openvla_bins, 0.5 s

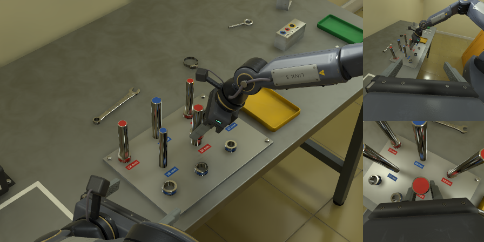R 38 19 1481, -54 53 65, 18 -68 71, 34. L -64 133 1008, 46 -26 85, 86 37 -35, 110. Camera 1100, 2 -71 -70

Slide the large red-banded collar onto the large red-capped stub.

128 141 140 127 128 128 116 128 128 128 128 128 128 255
